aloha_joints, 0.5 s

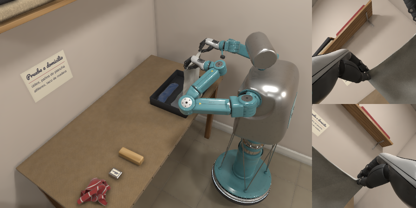R joints 91 27 -55 137 18 -115 66, 495 -103 1200, 69 0 -73, 73 0 69, 0, tips 15 37 125, 22 49 125, 4 49 126. L joints 91 29 -57 140 19 -115 69, 488 106 1189, 69 -1 -73, -73 0 -69, 0, tips 16 -39 125, 22 -53 126, 4 -49 126. Torso joints 265. Base. Camera -46 1203 2006, 43 -60 -68, -84 -54 -6
[1.596, 0.501, -1.001, 2.448, 0.325, -2.004, 1.197, 0.00, 0.016, -0.039, 0.125, 0.022, -0.053, 0.126, 0.004, -0.049, 0.126, 1.593, 0.464, -0.963, 2.400, 0.312, -2.011, 1.146, 0.00, 0.015, 0.037, 0.125, 0.022, 0.049, 0.125, 0.004, 0.049, 0.126, 0.265, 0.000, 0.000, 0.000]

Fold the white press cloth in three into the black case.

[1.667, 0.526, -1.064, 2.476, 0.350, -2.009, 1.269, 0.00, 0.017, -0.057, 0.119, 0.020, -0.040, 0.121, 0.005, -0.045, 0.123, 1.649, 0.486, -1.011, 2.423, 0.330, -2.012, 1.203, 0.00, 0.016, 0.054, 0.120, 0.020, 0.040, 0.122, 0.005, 0.043, 0.123, 0.265, 0.000, 0.000, 0.000]
